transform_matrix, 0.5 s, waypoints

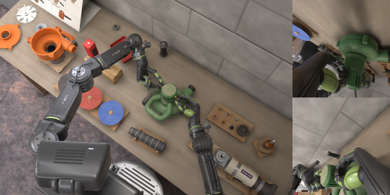R 516 -46 147, 13 99 -1, 93 -13 -35, 15, tips 15 32 124, 24 62 125, 6 63 125, -10 42 56, -22 41 51. L 534 69 146, -13 -99 0, 65 -8 76, 15, tips 15 -32 124, 24 -62 125, 5 -62 125, -10 -43 56, -22 -42 51. Base. Camera 93 -218 1363, 27 23 -93, 54 -84 -5
right matrix: 0.344 0.930 0.132 0.516 -0.035 -0.127 0.991 -0.046 0.938 -0.345 -0.011 0.147; gripper: 0.015; thumb: 0.015 0.032 0.124; index: 0.024 0.062 0.125; middle: 0.006 0.063 0.125; ring: -0.010 0.042 0.056; little: -0.022 0.041 0.051
left matrix: 0.751 0.648 -0.125 0.534 -0.093 -0.085 -0.992 0.069 -0.654 0.757 -0.004 0.146; gripper: 0.015; thumb: 0.015 -0.032 0.124; index: 0.024 -0.062 0.125; middle: 0.005 -0.062 0.125; ring: -0.010 -0.043 0.056; little: -0.022 -0.042 0.051
base: 0.000 0.000 0.000

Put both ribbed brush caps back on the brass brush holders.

right matrix: 0.386 0.913 0.131 0.517 -0.043 -0.124 0.991 -0.044 0.921 -0.388 -0.009 0.147; gripper: 0.000; thumb: 0.018 0.052 0.117; index: 0.022 0.050 0.121; middle: 0.006 0.053 0.121; ring: -0.011 0.043 0.056; little: -0.021 0.041 0.051
left matrix: 0.782 0.610 -0.126 0.534 -0.097 -0.080 -0.992 0.068 -0.615 0.788 -0.003 0.147; gripper: 0.001; thumb: 0.017 -0.052 0.117; index: 0.022 -0.051 0.121; middle: 0.005 -0.052 0.121; ring: -0.011 -0.044 0.056; little: -0.021 -0.041 0.051
